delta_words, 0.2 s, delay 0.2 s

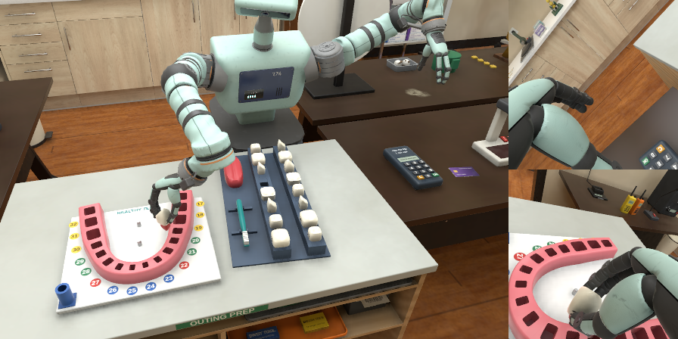R -200 597 658, -17 94 -29, -87 0 50, 24, tips 13 21 104, 18 57 105, 3 57 105. L 513 441 1098, 0 100 0, -26 0 97, 81, tips 13 10 103, 18 -89 104, 3 -90 105. Base. Camera 733, 0 58 81, 100 0 0

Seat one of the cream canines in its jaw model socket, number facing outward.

R down 33 near 19 tipnear 1 ccw 6 close 14t501517495i500489497m500495498 L away 1 tipaway 0 B500500500
